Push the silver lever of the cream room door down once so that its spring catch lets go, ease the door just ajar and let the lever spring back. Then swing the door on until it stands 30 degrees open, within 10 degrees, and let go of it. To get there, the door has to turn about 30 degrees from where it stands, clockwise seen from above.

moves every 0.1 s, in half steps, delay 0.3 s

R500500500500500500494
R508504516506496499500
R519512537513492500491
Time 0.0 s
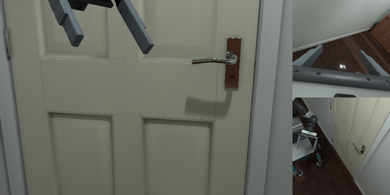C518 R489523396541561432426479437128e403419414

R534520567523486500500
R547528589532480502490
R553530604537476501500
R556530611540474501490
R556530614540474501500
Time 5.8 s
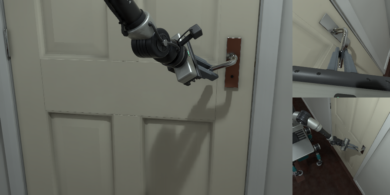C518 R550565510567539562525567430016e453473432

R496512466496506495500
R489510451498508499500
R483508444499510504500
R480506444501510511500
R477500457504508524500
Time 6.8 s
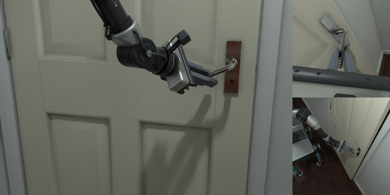C518 R546564498570543557516568429016e450464429

R486488502511500539500
R490492503510502530500
R492494501507502523500
R494496501507502518500
R494498501506502515500
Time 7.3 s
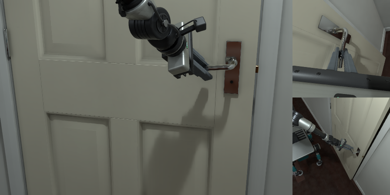C518 R543560497556557560496575434016e453462413

R497500500506502512500
R496500499
R496502495504504508500
R490502480504506508500
R484502465504510508500
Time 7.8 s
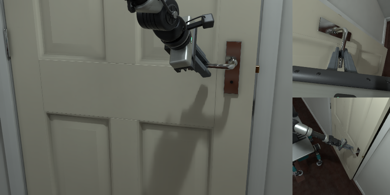C518 R543559497549561562487576436016e457468399

R474502439504514508500
R464502419502518507500
R453504401502520507500
R444504389500524507500
R437504386501524506500
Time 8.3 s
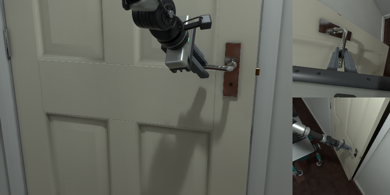C518 R540558490551561561482577439016e455463397

R434504386501526506500
R429502389501524506500
R426504393501524506500e449446491
R421502396502524504500e451452488
R420502401502524504500e453458489
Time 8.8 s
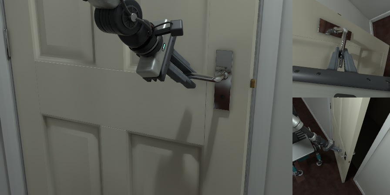C518 R528558466560561552471577443016e443446397

R423502413502522504500e459464491
R434502432502520504500e466472492
R451502452502516504500
R465502470
R480502487503506502500
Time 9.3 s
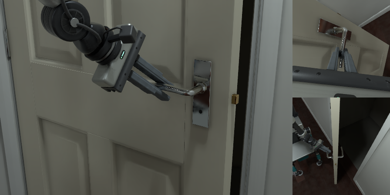C518 R510558441568562541461577449016e431434395

hold
hold
hold
R500500500500500500500
hold
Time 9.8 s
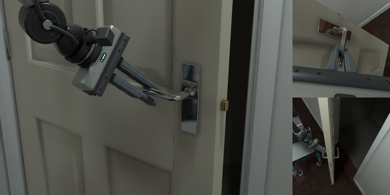C518 R506558437569562538459577451016e429432395

hold
hold
R500500500502502501534
hold
hold
hold
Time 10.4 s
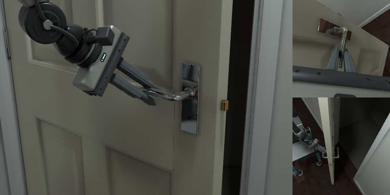C518 R506558437569561538460576450016e429432395

R498498499500500500507
R485488491502502501500
R463472479502502504511
R446454456
R434440434502500501506
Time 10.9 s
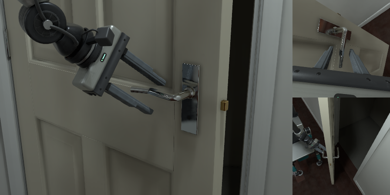C518 R505558437569562538459577451057e429432395

R436438413
R443440400
R460454408
R473468426
R487484455499498502500
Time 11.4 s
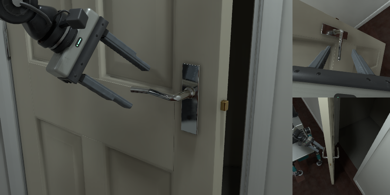C518 R495548426569562538457577452074e413423390

R494492478
hold
hold
hold
hold
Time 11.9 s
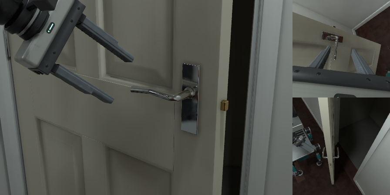C518 R488541412568562538458576451074e401418388

hold
hold
hold
hold
hold
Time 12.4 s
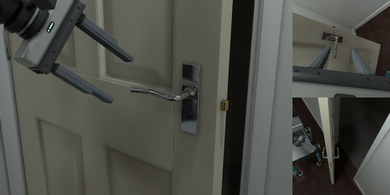C518 R488541412568562538458576451074e401418388

hold
hold
hold
hold
hold
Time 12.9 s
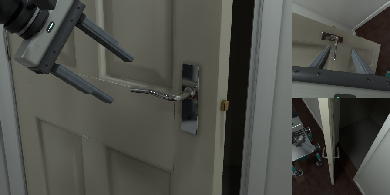C518 R488541412568562538458576451074e401418388

done
